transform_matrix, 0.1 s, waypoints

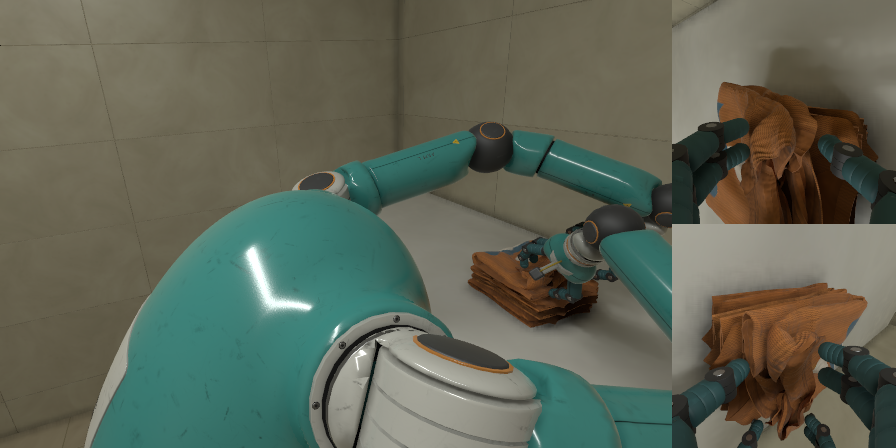R 505 180 107, 15 70 -69, -29 70 65, 56, tips 0 -37 145, 12 36 147, -12 36 147. L 630 224 106, 3 69 -72, 25 -70 -67, 56, tips 0 37 145, 12 -36 146, -12 -36 147. Base. Camera -11 -421 490, 17 92 -34, 98 -20 -5
right matrix: -0.944 -0.293 0.155 0.505 -0.103 0.705 0.702 0.180 -0.315 0.647 -0.695 0.107; gripper: 0.056; thumb: 0.000 -0.037 0.145; index: 0.012 0.036 0.147; middle: -0.012 0.036 0.147
left matrix: 0.969 0.246 0.027 0.630 0.160 -0.703 0.693 0.224 0.189 -0.667 -0.721 0.106; gripper: 0.056; thumb: 0.000 0.037 0.145; index: 0.012 -0.036 0.146; middle: -0.012 -0.036 0.147
base: 0.000 0.000 0.000

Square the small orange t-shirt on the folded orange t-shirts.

right matrix: -0.945 -0.288 0.158 0.505 -0.104 0.719 0.687 0.178 -0.312 0.633 -0.709 0.107; gripper: 0.057; thumb: 0.000 -0.038 0.146; index: 0.012 0.037 0.146
left matrix: 0.969 0.243 0.031 0.632 0.159 -0.719 0.676 0.221 0.187 -0.651 -0.736 0.106; thumb: 0.000 0.038 0.146
base: 0.000 0.000 -0.001
